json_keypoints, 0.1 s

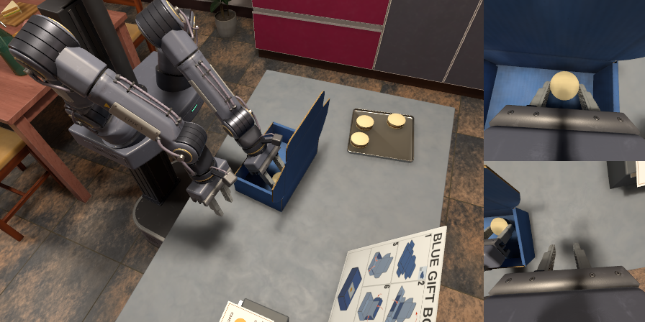R 501 -250 991, 24 -1 -97, -3 -100 0, 35. L 561 -54 890, 54 -1 -84, -2 -100 0, 55. Base. Camera 830 -576 1759, -37 48 -79, 86 50 -10
{"right": {"points": [472.0, -249.1, 1107.6, 501.8, -222.2, 991.1, 500.2, -277.5, 991.1]}, "left": {"points": [495.3, -52.2, 990.5, 559.8, -91.1, 889.9, 561.5, -16.5, 889.9]}, "base": [0.0, 0.0, 0.000]}

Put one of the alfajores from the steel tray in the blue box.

{"right": {"points": [471.8, -249.1, 1107.5, 501.6, -222.3, 991.1, 500.1, -277.5, 991.1]}, "left": {"points": [495.0, -50.8, 979.3, 559.6, -88.8, 878.9, 561.4, -16.8, 878.6]}}
